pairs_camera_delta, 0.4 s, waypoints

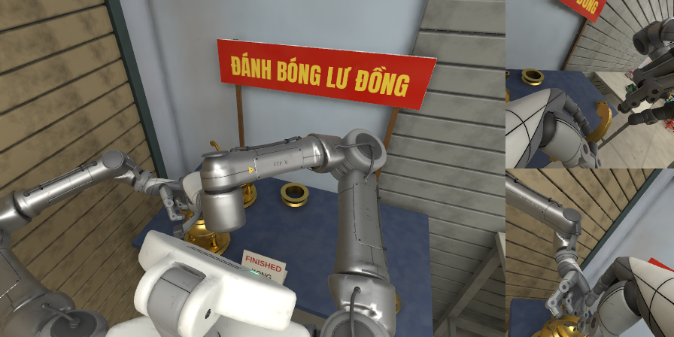R -152 89 765, -17 48 86, -45 -81 36, 9, tips 16 32 135, 17 69 135, 7 47 80, -11 44 71. L -178 133 826, 47 82 -32, -80 24 -55, 1, tips 18 -39 122, 19 -64 123, 7 -48 68, -11 -46 60. Base. Camera 944, -3 -78 -62

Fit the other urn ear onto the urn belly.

R: position x=-5 y=+15 z=+22 rotation rx=+1.1 ry=-2.1 rz=+1.0 grip=-1 thumb thumb_x=+0 thumb_y=+2 thumb_z=-1 index index_x=-1 index_y=+1 index_z=+0 middle middle_x=+0 middle_y=+0 middle_z=-1 ring ring_x=+0 ring_y=+0 ring_z=-1 | L: position x=+0 y=+0 z=+0 grip=-1 thumb thumb_x=+0 thumb_y=-10 thumb_z=-3 index index_x=+2 index_y=+11 index_z=-5 middle middle_x=+0 middle_y=+1 middle_z=+1 ring ring_x=+0 ring_y=+0 ring_z=+0 | base forward=+0 left=+0 turn_left=+0.0
